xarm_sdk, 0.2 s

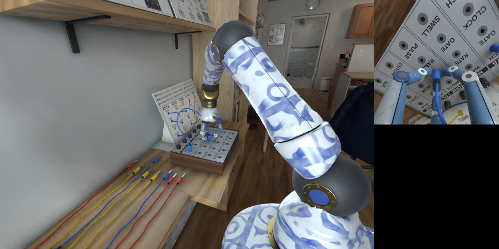R 465 -316 76, 2 0 -100, 93 37 1, 23, tips 0 -20 146, 17 10 146, -17 10 146. Base. Camera 120 356 459, 53 -76 -39, -83 -56 -4
arm.set_servo_cartesian([464.7, -315.7, 75.5, 179.2, 0.4, 111.6])
arm.set_gripper_position(140)
arm.move_thumb(0.0, -19.9, 146.1)
arm.move_index(16.9, 9.9, 146.0)
arm.move_middle(-16.9, 9.8, 145.8)
base.move(0.0, 0.0, 0.0)

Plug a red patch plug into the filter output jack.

arm.set_servo_cartesian([464.7, -315.7, 75.2, 179.2, 0.5, 111.6])
arm.set_gripper_position(153)
arm.move_thumb(0.0, -20.8, 146.0)
arm.move_index(18.3, 10.3, 146.1)
arm.move_middle(-17.9, 10.8, 146.8)
base.move(0.1, 0.0, 0.0)
